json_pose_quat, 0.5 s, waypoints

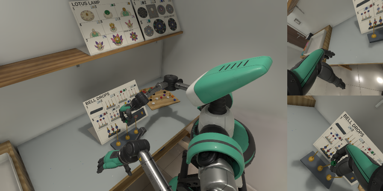R 522 -41 174, 1 0 -100, 97 -22 1, 12, tips 14 27 124, 24 55 126, 6 53 126, -10 43 56, -22 42 51. L 415 299 231, -1 0 -100, -100 0 1, 96, tips 15 12 123, 21 -106 124, 4 -106 125, -13 -107 122, -28 -104 102. Base. Camera 180 654 883, 26 -78 -56, -95 -31 0
{"right": {"position": [0.522, -0.041, 0.174], "rotation": [0.003, 0.782, 0.623, 0.006], "gripper": 0.012, "thumb": [0.014, 0.027, 0.124], "index": [0.024, 0.055, 0.126], "middle": [0.006, 0.053, 0.126], "ring": [-0.010, 0.043, 0.056], "little": [-0.022, 0.042, 0.051]}, "left": {"position": [0.415, 0.299, 0.231], "rotation": [0.001, 0.707, -0.707, -0.004], "gripper": 0.096, "thumb": [0.015, 0.012, 0.123], "index": [0.021, -0.106, 0.124], "middle": [0.004, -0.106, 0.125], "ring": [-0.013, -0.107, 0.122], "little": [-0.028, -0.104, 0.102]}, "base": [0.000, 0.000, 0.000]}

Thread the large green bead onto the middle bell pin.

{"right": {"position": [0.523, -0.040, 0.161], "gripper": 0.000, "thumb": [0.013, 0.039, 0.122], "index": [0.022, 0.048, 0.123], "middle": [0.005, 0.047, 0.122], "little": [-0.021, 0.041, 0.051]}, "left": {"rotation": [0.003, 0.707, -0.707, -0.008]}}
